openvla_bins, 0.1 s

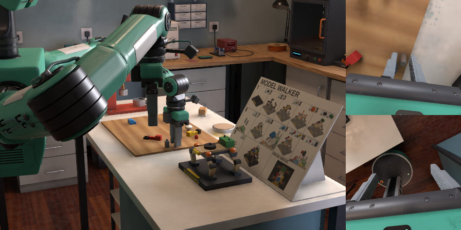R -48 -5 1130, 1 96 29, 7 28 -96, 110. L 11 96 1778, 0 96 28, 48 24 -84, 26. Base. Camera 1425, -1 -96 -28

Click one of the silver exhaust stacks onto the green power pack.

128 128 128 128 128 128 255 128 128 129 128 128 128 60 128 128 128
